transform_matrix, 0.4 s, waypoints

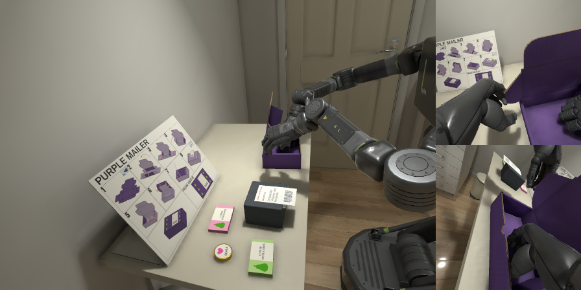R 512 -37 838, 7 -3 -100, 41 91 0, 34, tips 15 22 125, 21 70 125, 4 72 126, -12 73 121, -27 74 109. L 544 142 943, 23 -41 -88, -96 -26 -12, 28, tips 15 -27 124, 21 -71 126, 4 -68 126, -12 -68 122, -27 -70 109. Base. Camera 409 942 1382, 37 -81 -45, -93 -34 -14
right matrix: -0.911 0.406 0.074 0.512 0.405 0.914 -0.028 -0.037 -0.079 0.004 -0.997 0.838; gripper: 0.034; thumb: 0.015 0.022 0.125; index: 0.021 0.070 0.125; middle: 0.004 0.072 0.126; ring: -0.012 0.073 0.121; little: -0.027 0.074 0.109
left matrix: 0.179 -0.958 0.225 0.544 -0.873 -0.260 -0.412 0.142 0.453 -0.123 -0.883 0.943; gripper: 0.028; thumb: 0.015 -0.027 0.124; index: 0.021 -0.071 0.126; middle: 0.004 -0.068 0.126; ring: -0.012 -0.068 0.122; little: -0.027 -0.070 0.109
base: 0.000 0.000 0.000

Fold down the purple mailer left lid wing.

right matrix: -0.908 0.414 0.060 0.511 0.412 0.910 -0.038 -0.039 -0.070 -0.009 -0.997 0.828; gripper: 0.043; thumb: 0.017 0.019 0.125; index: 0.021 0.082 0.126
left matrix: 0.184 -0.890 0.417 0.533 -0.916 -0.309 -0.256 0.109 0.357 -0.335 -0.872 0.939; gripper: 0.025; thumb: 0.015 -0.026 0.125; index: 0.021 -0.064 0.125; middle: 0.004 -0.068 0.125; little: -0.028 -0.070 0.109
